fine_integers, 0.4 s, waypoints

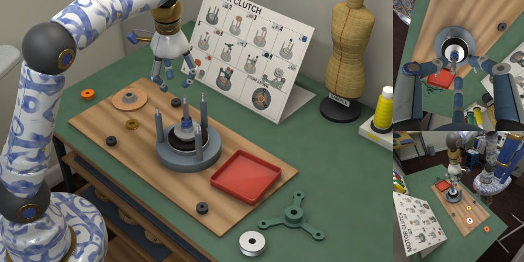R 512 22 1024, 0 1 -100, 100 4 0, 42, tips 0 -29 146, 25 14 147, -25 14 147. Base. Camera -227 -881 1872, 50 56 -66, 71 -70 -5
51173,2171,102421,-21723,-22586,-129,4199,0,-2908,14647,2521,1440,14692,-2503,1438,14652,0,0,0

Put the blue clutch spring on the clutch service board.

51736,-971,101585,-22456,-21903,-90,4231,0,-2935,14654,2473,1391,14665,-2462,1471,14647,-21,4,0
